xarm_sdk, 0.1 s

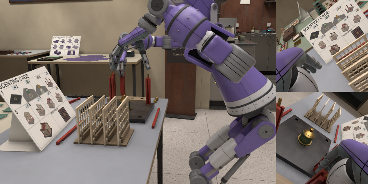R 558 -225 171, 0 0 -100, 9 100 0, 19, tips 15 31 124, 24 65 125, 6 65 125, -10 40 60. L 368 440 325, 0 0 -100, -100 0 0, 96, tips 15 12 123, 21 -106 124, 4 -106 125, -13 -107 122. Base. Camera 177 1373 481, 17 -95 -25, -98 -17 -2
right.set_servo_cartesian([558.0, -225.0, 170.5, 180.0, 0.2, 174.9])
right.set_gripper_position(172)
right.move_thumb(15.2, 30.8, 124.5)
right.move_index(24.2, 65.2, 125.4)
right.move_middle(6.1, 65.3, 125.4)
right.move_ring(-9.8, 40.4, 60.1)
left.set_servo_cartesian([367.8, 439.7, 325.4, 180.0, 0.0, -90.0])
left.set_gripper_position(850)
left.move_thumb(15.0, 12.0, 123.1)
left.move_index(21.1, -105.7, 124.2)
left.move_middle(4.0, -106.2, 125.3)
left.move_ring(-12.6, -106.9, 121.5)
base.move(0.0, 0.0, 0.0)

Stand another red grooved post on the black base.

right.set_servo_cartesian([558.2, -225.4, 215.9, 180.0, 0.2, 174.8])
right.set_gripper_position(42)
right.move_thumb(15.9, 38.4, 122.5)
right.move_index(23.3, 61.2, 124.4)
right.move_middle(6.0, 62.2, 124.1)
right.move_ring(-9.9, 40.4, 59.3)
left.set_servo_cartesian([367.7, 439.7, 325.4, 180.0, 0.0, -90.0])
base.move(-0.1, 0.0, 0.0)
